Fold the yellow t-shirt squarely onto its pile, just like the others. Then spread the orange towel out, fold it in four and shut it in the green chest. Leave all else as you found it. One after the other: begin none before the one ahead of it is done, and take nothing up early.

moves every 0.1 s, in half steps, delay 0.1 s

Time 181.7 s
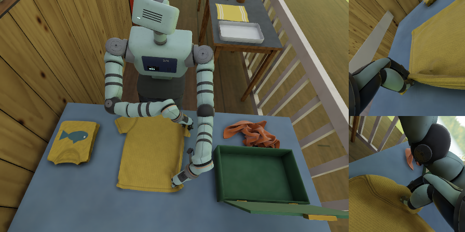C557 R526704363501600500599499487001t513535602i517548604m503549604e434678379 L514710293501600501585499553000t514465603i517452605m504453604e550681373

R467480503500500493500 L480484506500502500500
R466484504500500493500 L480488506500504500500
R466486504500500493500 L480488506
R465490503500500493500 L480490506497504501500
R462496504499500494500 L477496506
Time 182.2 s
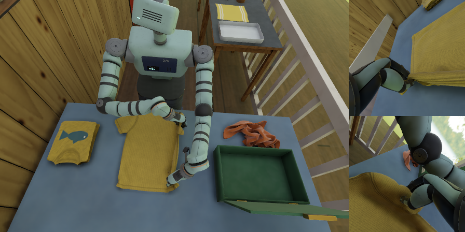C557 R517700364508600499599492486001t513535602i517548604m503549604e423679380 L509707293500600500586499550000t514465603i517452605m504453604e547678372

R463502505499500494500 L477500506500502500500
R465504503500500493500 L478500505500502500500
R465506503500500493500 L480502506500502500500
R466510504499500494500e468528524 L480502506500504500500
R466512504499500494500 L480504506
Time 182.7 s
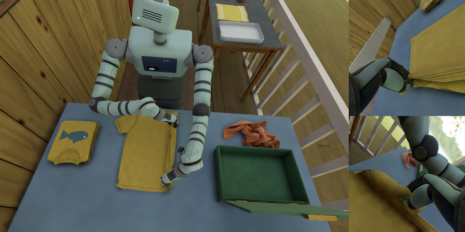C557 R507702364514599498598486486001t513535602i517548604m503549604e412683384 L502708294501600500588500548000t514465603i517452605m504453604e544678372

R469514504500500493500 L482504505500502500500
R472520503500500493500 L484508506500502500500
R475522503498500492500 L485512505500504500500
R478526505 L487514506
R481528504499498494500t502512495 L488514507500502500500
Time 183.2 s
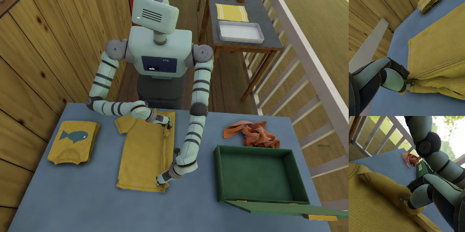C557 R499707365521598497597478486001t513535602i517548604m503549604e404691392 L498711294501600500589499545000t514465603i517452605m504453604e541676372

R484526502499500494500 L492512505
R489522502500500496500 L495510504500502500500
R493516503499500497500m501496498 L497508505
R496512502 L497506505
R498506503
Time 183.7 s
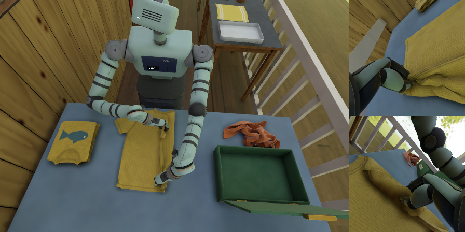C557 R496714365525597497596475487001t513535602i517548604m503549604e400696398 L496715294501600500590499544000t514465603i517452605m504453604e539676372

hold
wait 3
L501496506
R503496502 L502496508
hold
R502498501
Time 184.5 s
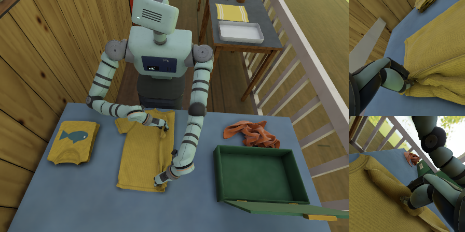C557 R496715365525597497596475487001t513535602i517548604m504549604e400697399 L495715295501600500590499544000t514465603i517452605m504453604e539677372

R502498501499500497500
hold
R499496502500500500500
hold
R501498503
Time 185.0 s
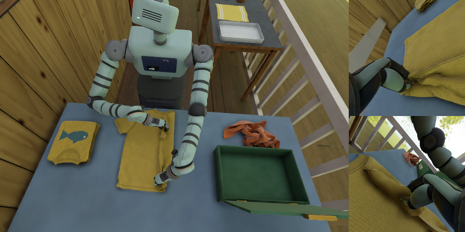C557 R496715365526597497596474487001t513535602i517548604m504549604e400697399 L495715295501600500590499544000t514465603i517452605m504453604e539677372

hold
hold
hold
R508496503 L509496504
R513496501 L515494503
R516496501 L516494501499502502500
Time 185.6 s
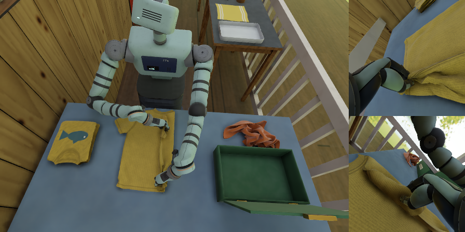C557 R497715365526597497596474487001t513535602i517548604m504549604e400697399 L496715295501600500590499544000t514465603i517452605m504453604e539677372

R516496501 L516496501
R516496501 L516496501
R516496501 L516494501
R515494503 L515494503
R515494503 L515494503
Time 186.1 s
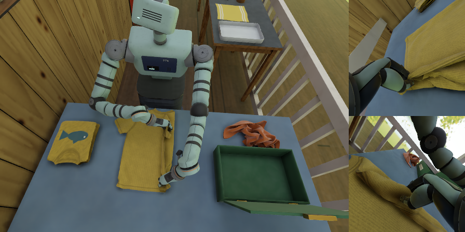C557 R501714365526597497596474487001t513535602i517548604m504549604e404697397 L501715294500600500590500543000t514465603i517452605m504453604e542677372

hold
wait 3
R501498503
hold
R499498502 L500496504t500490496i500508497m500503499
R494498501i500491497 L497496505t499500500i500501499m500499500
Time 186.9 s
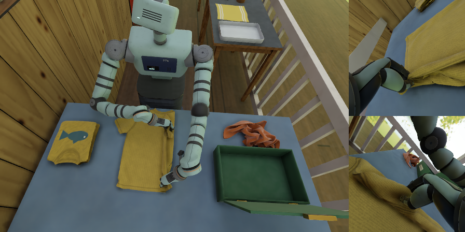C557 R503714365526597497596474487001t513535602i517548604m504549604e405697396 L502715294500600500590500543000t514465603i517452605m504453604e542677372

R493496503t501507498i500494498m500498499 L494496506t499508501i500496500m500495501
R493496503t500497501i500500499m500502500 L494496506
R493498503t499488502i500507501m500507501 L494496506t499513501i500492501m500492501
R493498503t499490502i500505501m500504501 L495496504t499506501i500497501m500497501
R493496503t500486501i500510501m500508501 L495496504t500508500i500493500m500493500
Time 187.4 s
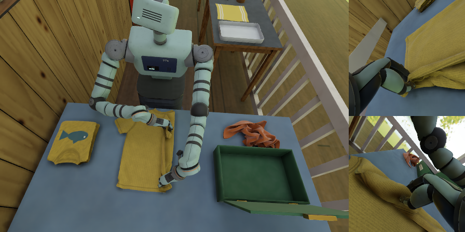C557 R501714365526597497596474487006t513532603i518550604m504551604e404697397 L500715294500600500590500543013t513473604i518448605m504447605e542677372

R493496503t500495500i500503500m500502500 L494496506t500502500i500498500m500498500
Rt500493500i500507500m500506500 L494496506t500507500i500493500m500493500
R496498502t500494500i500506500m500507500 L494496506t500506500i500494500m500494500
R496498502i500506500m500506500
Rt500496500 L500496504
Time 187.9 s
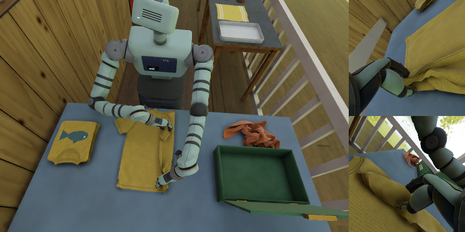C557 R500714365526597497596474487028t512519604i518560605m504560605e402697397 L499715294500600500590500543030t512482604i518440606m504439606e541676372

hold
hold
L500496504
R496494502t500498500i500502500m500502500 L494494506t500502500i500498500m500498500
R489492502501502503500t500497500i500503500m500503500 L486492507t500503500i500497500
R479488503500502507500t500494500i500506500m500506500e489492498 L476488508t500506500i500494500m500494500
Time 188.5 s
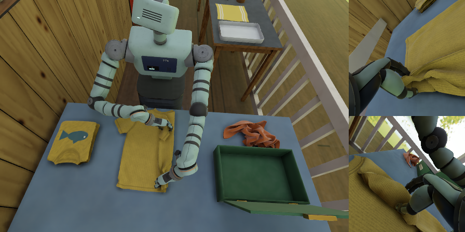C557 R499714365526597497596474487035t512515604i518563605m504563605e402697397 L498714294500600500590500543035t512485604i518437605m504436605e540676372

R472486503500500507500t500497500i500502500m500502500 L472486510t500502500i500498500m500498500
R463482502500500507500t501496500i500504500m500504500 L481482511500498500500t500504500i500496500m500496500
R457478501501502510500 L494480513
R455474500502504511500 L500478514500496500500
R456474498502506511500 L503478514
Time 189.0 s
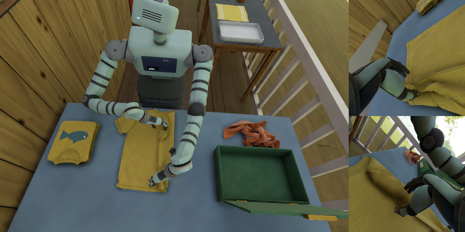C557 R490710365519598497597481485046t513510604i518569605m504569605e396692397 L493711295500600500590500544046t512490604i518431605m504431605e538676372

R456474495501506510500t500499500 L504478512500496500500
R455474492502508508500 L504478512499494502500
R456474491502510508500 L507478514500494500500
R457474489502510508500 L509478515500494500500
R459474486502512508500 L510478514500494500500e516504501
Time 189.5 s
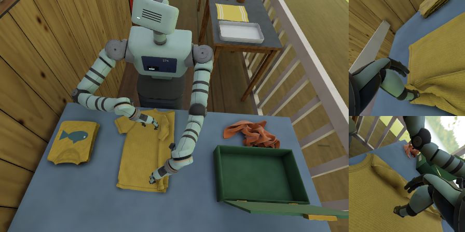C557 R477704363510599497597490478048t513509604i518570605m503570605e386682397 L493706298500600500587500549047t512491604i518430605m504430605e540680373

R459474483502512508500 L512478515500494500500
R459474483503512507500 L516478515500494500500
R460472481503514507500 L519478515500492500500
R461472480501516506500 L519478515502492501500
R463472481502516504500e486482507 L522478514502492501500
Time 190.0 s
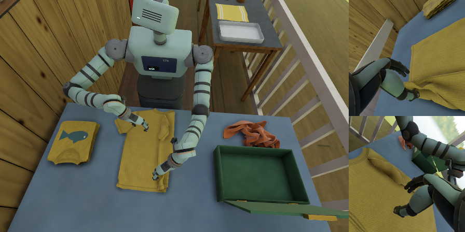C557 R465697358503600499594497466048t513509604i518570605m503570605e380673399 L497701301500600499584500554047t512491604i518430605m504430605e545684374

R467476481501516503500 L522480514500492500500
R473480483501514503500 L520484513500494500500
R480484487501510503500 L518488509500496500500
R488486492499506502500 L515490507500496500500
R495492497500504500500
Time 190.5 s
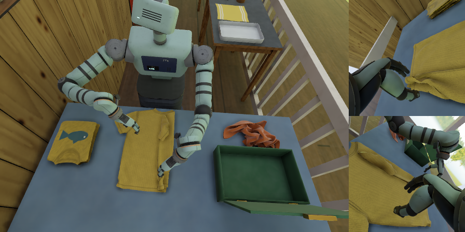C557 R456692353501600500589499454048t513509604i518570605m503570605e376668401 L502697304500600500580500560047t512491604i518430605m504430605e549686376

hold
hold
R501496503
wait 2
L502496501
hold
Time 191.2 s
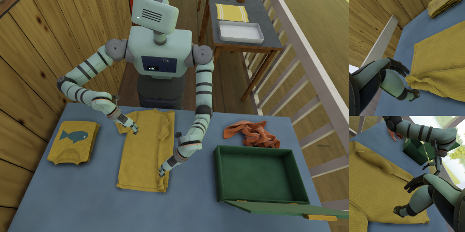C557 R455691352501600500588499453048t513509604i518570605m503570605e376667401 L503696304500600500580500560047t512491604i518430605m504430605e549686376

hold
hold
R510498506499498502500 L499498502500502500500
R520498510499496502500t500501500i500499500 L496498502500506500500t501499500i500501500m500501500
R530498512500494500500m500499500 L494496501500508500500
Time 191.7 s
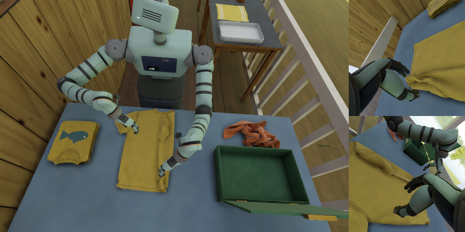C557 R457691353500600500589500454048t513509604i518570605m503570605e376667400 L503696304500600500581500559047t512491604i518430605m504430605e549686375

R540498516500490500500t500503500i500497500m500498500 L493496500500510500500t500498500i500502500m500502500
R548498521500488500500t500505500 L488498500500512500500t500494500i500503500
R554500523500488500500t500502500m500498500 L486500500500514500500t500498500i500502500m500502500
R558500525500486500500t500504500i500498500 L486500500500516500500t500496500i500502500
R558502525500486500500t500509499i500494499m500496499 L488500500499516502500t500492499i500506499m500504499
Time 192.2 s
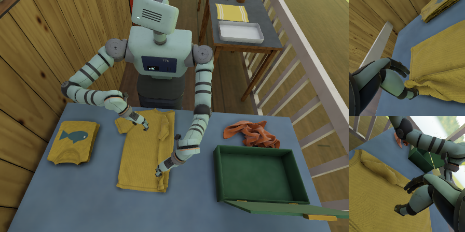C557 R469692357500600500593500463043t513512604i518567605m504568605e382668395 L499697304500600500587500550041t513487604i518433605m504433605e547683374

R559504523500486500500t500501500i500499500m500499500 L488502500499516502500t500499500i500501500m500501500
R559506523500486500500t500505500i500496500m500497500 L486502500500514500500t500494500i500505500m500503500
R556508524500486500500t500498501i500500501 L486504500500514500500t500502500i500500501
R556510524500486500500t500503500i500498500m500499500e546522480 L487508501500514500500t500501500i500502500
R556512524500486500500t500509498i500494499m500497499 L488510500500514500500m500502500
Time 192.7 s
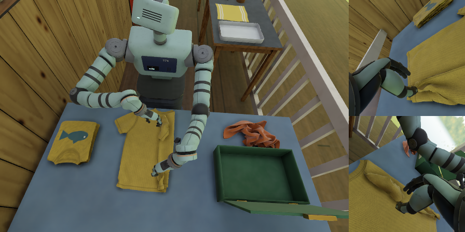C557 R484694363499600500597501476034t513517604i518563605m504564605e393670387 L495699303500600500593500536033t513482604i518437606m504436605e544679373

R554516523500486500500t499500500i500498500m500498500 L488514500498514499500t500500501m500502500
R551522521498486499500t500502500i500498500m500499500 L490518501498512499500t500496500i500503500
R547528519498486499500t500495501i500502501m500499501 L492524502500508500500t500499500i500501500
R539538513500486500500i500501500 L494534501500504500500
R528546511500488500500 L498540503500502500500i500499500
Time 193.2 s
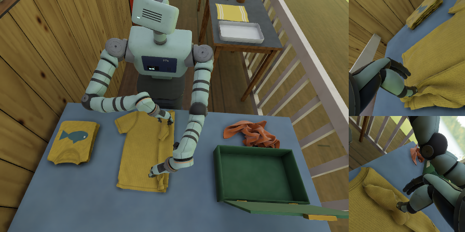C557 R499701368499600500599501489030t513519604i518561605m504562605e406676383 L492705302500600500596500526030t513482604i518439605m504438605e540677372

R517546506501492498500 L500540504
R508540503 L502536504
R502530504498498499500 L501528503
R501520503 L500518504
R501510503 L501508506
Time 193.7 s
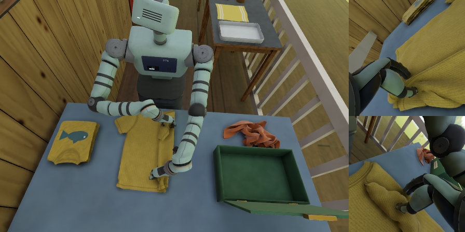C557 R502713369500600500600500495032t513517604i518561605m504562606e410684385 L492716302500600500597500526031t513483604i518439605m504438605e539679373

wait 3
Rt500501500m500499500 Li500501500
Rt500507499i500496499m500497499 Lt501494499i500504499m500502499
Rt500501500i500499500m500499500 Lt500500501i500501500m500501500
Rt500507498i500496499m500497499 Lt501493499i500504499m500502499
Rt500499500i500501500m500499500 Lt500501501i500499501m500500501
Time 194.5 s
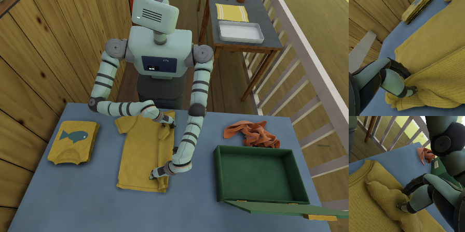C557 R502714369500600500600500495026t513521604i518559605m504560605e410685386 L492717302500600500597500526027t513480604i518441605m504439605e539680373

Rt500503500i500499500 Lt500496499i500502500m500501500
Rt501509498i500495499m500497499 Lt500491498i500506499m500503500
Rt501516496i499490498m500495499 Lt500501500i501500500m500502500
Rt501516495i499490497m500494498 Lt500501500i500501500m500503500
Ri500492498m500495499 Lt500499500i500501500m500501500
Rt500505499 Lt501489497i499507498m500503499
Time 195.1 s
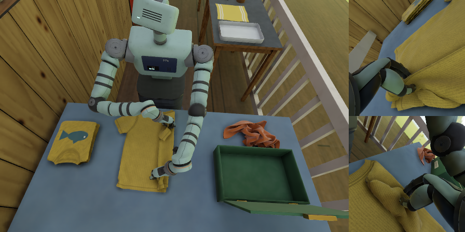C557 R502714369500600500600500495006t514534601i517551603m504555604e410685386 L492717302500600500597500526021t513477604i518443605m504442605e539680373

Rt500499501i500499501 Lt501482495i499511497m500505498
Rt500504499i500496499m500497500 Lt499501501i500501501m500503500
Rt501505499i500495499m500497500 Lt499504501i500498501m500500501
Rt500504499i500496499 Lt500498500i500502500m500502500
Rt500500501i500498500 Lt502488496i500509497m500505499
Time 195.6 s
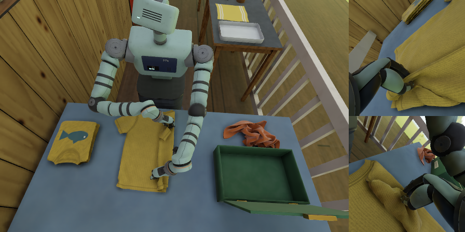C557 R502714369500600500600500495000t514537601i518549603m504550603e410685386 L492717302500600500597500526010t513470603i517449605m504446605e539680373

Rt500504499i499495499m500498500 Lt502486495
Rt501508497i499492498m500497500 Li500507498m500505499
Rt501509496 Lt501490497
Rt501510496i500491497m500497499 Lm500503499
Rm500497499 Lt501489496i499508497m500503499
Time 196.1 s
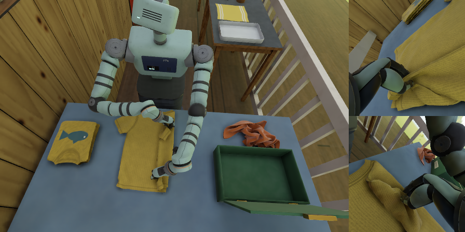C557 R502714369500600500600500495000t514537602i517548604m504547604e410685386 L492717302500600500597500526001t514465602i518452604m504450604e539680373

Rt501511496i500491497 Lt501489496i499509497m500504499
Li499510497
Ri499490496 Lt501488495
Rt501511495m500497499 Li500510496m500504498
Lt501487495i500510496
Ri500489496
Lm500504499
Li500511496
Rt501512495
Lt501486494m500505498
R502496501
R502490501m500497499 L502490504
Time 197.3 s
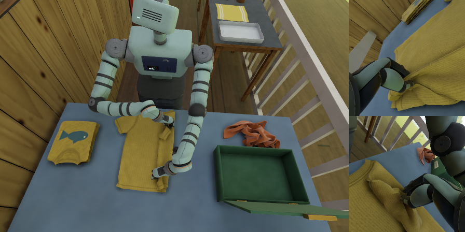C557 R502714369500600500600500495000t514537602i518548605m503546603e410685386 L492717302500600500597500526001t514465603i518452605m503452605e539680373

R503484502 L507484504
R504476500e507494493 L512478503
R507468500 L518474502499500502500
R510460499 L522468502
R513454499 L526466500
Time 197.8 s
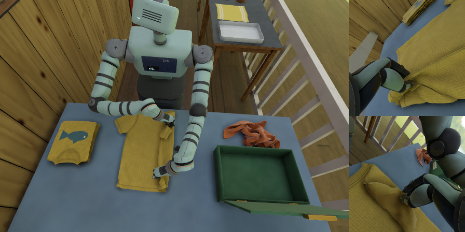C557 R503709369500600500600500495000t514537602i518548605m503545604e411683384 L495713302500600500597500526000t514465603i518452605m503452604e541680373

R514454500 L528468501
R514454500501500498500 L531470501
R516454498 L532474502
R517454499 L532478502
R520456499 L536482499
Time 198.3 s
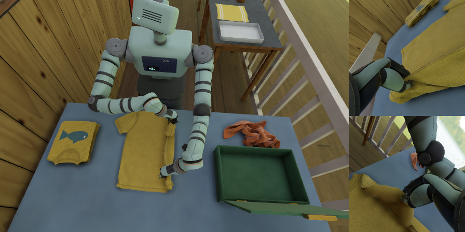C557 R507697368500600500600500495000t514537602i518548605m503545604e415674379 L502705301500600500597500526000t514465603i518452605m503452604e546679372

R520458499 L536482499
R517462499 L533484500
R516468498 L528488501
R513474499 L522492502
R509480501 L517494504
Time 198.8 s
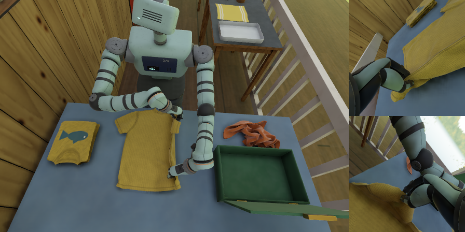C557 R512687367500600500600500495000t514537602i518548605m503545604e420666376 L512702300499600500597501526000t514465603i518452605m503452604e551678372

R503488502 L508494503
Li499512495
hold
hold
hold
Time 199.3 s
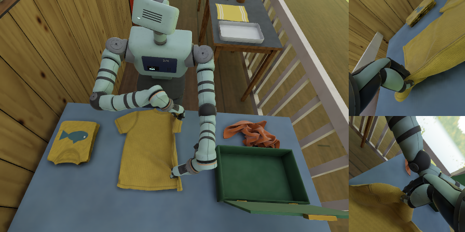C557 R513685367500600500600500495000t514537602i518548605m503545604e422664375 L514702300500600500597500526000t514465603i518452605m503452604e552677372

hold
hold
R498498503 L498496506
hold
hold
hold
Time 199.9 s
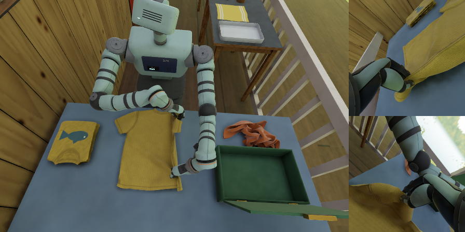C557 R513685367500600500600500495000t514537602i518548605m503545604e422664375 L514702300500600500597500526000t514465603i518452605m503452604e552678372

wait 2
R504500500 L501498503498502499500
R509504501 L503500502496504500500
R513510501499500497500 L508502503494504501500
R519516500e516528505 L508506503494506501500
R522520500499500494500 L508508503491508499500
R522522500498500492500 L508510503489510498500
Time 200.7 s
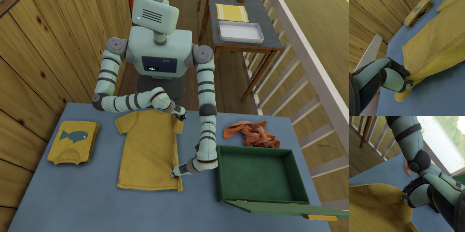C557 R516687367501600500600499495000t514537602i518548605m503545604e424667376 L515703300499600497597501523000t514465603i518452605m503452604e553679372

R510522499498500492500 L503508502488512497500
R497518501499500490500 L496506502486514496500
R484514502499500490500i499488496 L488504504487514494500
R476512504499500490500 L481500504488514492500
R469508504500500488500 L478500505488514492500
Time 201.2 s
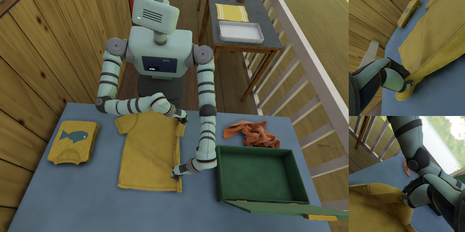C557 R518694366510600500599490495000t514537602i518548605m503545604e423676379 L515706299501599485599500511000t514465603i518452605m503452604e553682374

R465506503499500487500t501513494m501497499 L475500505488514490500
R465508503498500489500 L472500506488514490500
R462510504499500490500 L472500506488514490500
R462512504500500488500 L472502506489514491500
R462512504500500488500 L473504504489512491500
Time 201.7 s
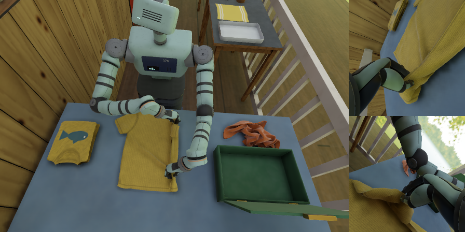C557 R509697366521598499598479495000t514537603i519548605m504545604e412684385 L509707299508596473600491497000t514465603i518452605m503452604e550683374

R460510503499500490500 L475504505490512489500
R462510504499500490500 L474502507492512490500
R466510504499498490500e472528532 L477502506493510493500
R472506503500500493500e478524526 L482502505494508494500
R479504503500500496500 L488500504496506495500
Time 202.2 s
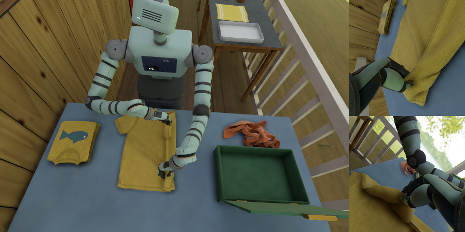C557 R499701367531595498595469495000t514537603i519548605m504545604e401692393 L502709299512592464598482487000t514465603i518452605m503452604e545683374

R486502503 L491498503498504496500
R493500503499500497500
R499498502
R502498501500500500500
hold
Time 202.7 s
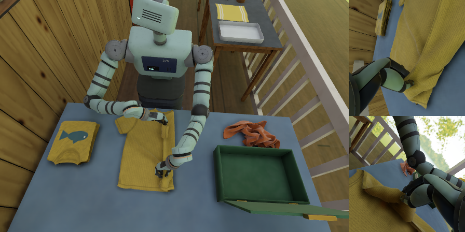C557 R496702367534594498594466495000t514537603i519548605m504545604e398694397 L499709300514591462597479485000t514465603i518452605m503452604e544683374

R501496503
hold
hold
L503498502
hold
hold
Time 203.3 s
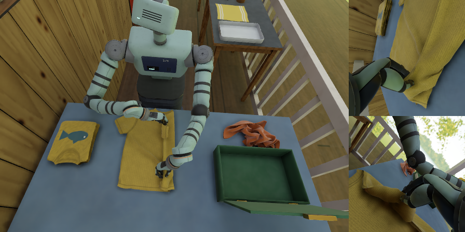C557 R496701367534594498594466495000t514537603i519548605m504545604e398694397 L500709299514591462597479485000t514465603i518452605m503452604e544683374

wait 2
R496500502 L498496503501498498500
R489502502499500497500 L498498503502498497500
R483504504499500494500 L495502504505500496500
R479506503499500494500 L493502503507500497500
R473510504500500493500 L492504502509498497500
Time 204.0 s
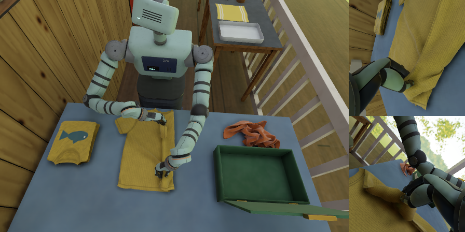C557 R494702367536593498593464495000t514537603i519548605m504545604e396695399 L499710300516592464596477485000t514465603i518452605m503452604e543681373

R471512505500500493500 L491506503509496497500
R469516504500500496500 L491508503509496497500
R470518502500500496500 L492506502508498498500
R475518503500500496500 L493506503510496499500
R476520504499500497500 L495504504509494501500
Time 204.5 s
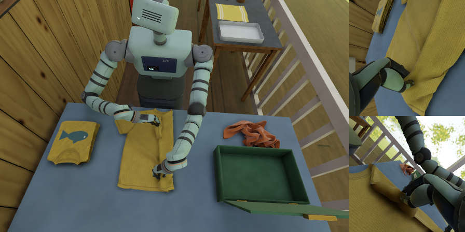C557 R485707368542591498591458495000t514537603i519548605m504545604e390699407 L496713299520594474596476486000t514465603i518452605m503452604e538676372

R479518503499500497500 L498504503507494500500
R483516504 L500504504506496502500
R489512502 L500500504503498502500
R493508503 L500500504502498501500
R496502502
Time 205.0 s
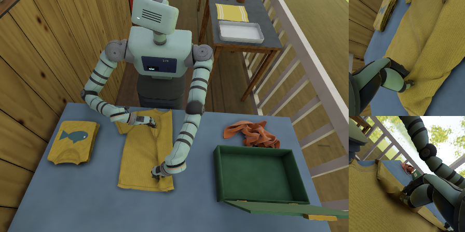C557 R480712368543590498590456495000t514537603i519548605m504545604e387701413 L495715299520596480597478488000t514465603i518452605m503452604e535671371

hold
hold
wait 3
R504496500 L505496508
hold
hold
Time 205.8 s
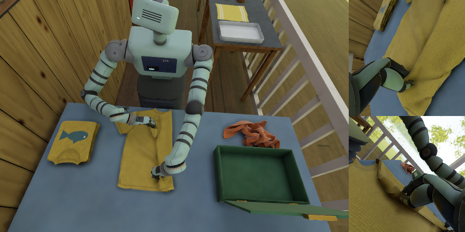C557 R480713368543590498590457495000t514537603i519548605m504545604e387702414 L495715300520596481597478488000t514465603i518452605m503452604e535671371

hold
R505490503
R512480503 L504492505
R519472503501500503500 L506490506
R524464503500500504500 L506490506
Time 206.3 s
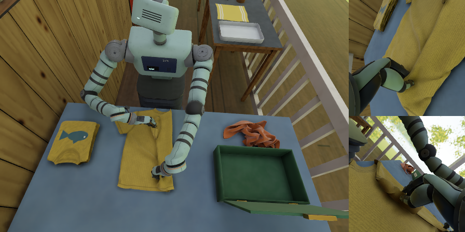C557 R481711368543590498590457495000t514537603i519548605m504545604e387701412 L496715300520596481597478488000t514465603i518452605m503452604e535671371

R532458502500500504500 L508488505
R541456503501500506500e529480455 L510486506497502501500
R547456504500500507500e536480452 L513486506
R550460504500500507500 L513484506497500501500
R551462502500500507500 L516484505496500502500
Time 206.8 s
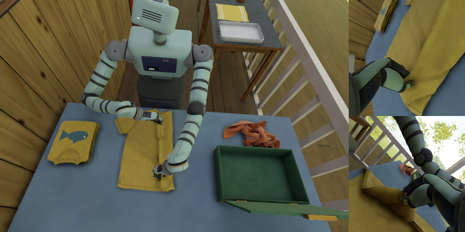C557 R490701368538592498592462495000t514537603i519548605m504545604e393695401 L497712300519596479597478488000t514465603i518452605m503452604e537673371

R553466503500500507500 L516484505493502503500
R556472502498500506500 L517486506495502504500
R557476503500500504500 L518486505495500504500
R557484503501500503500 L519488503495500504500
R558494502 L521492504
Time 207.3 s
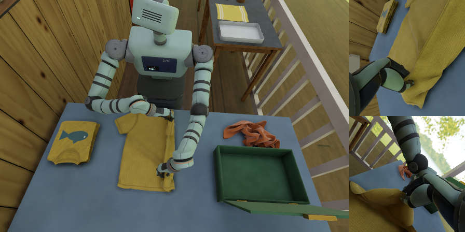C557 R503694368532595498594467495000t514537603i519548605m504545604e405687389 L501709300517595475597480488000t514465603i518452605m503452604e542678372

R558502502 L521494504500502504500
R557510503e554514494 L521494504498500506500
R554520504e551520502 L521494504498500503500
R547528504499500497500e542524508 L521498504499500502500
R536530504497500493500 L517500504
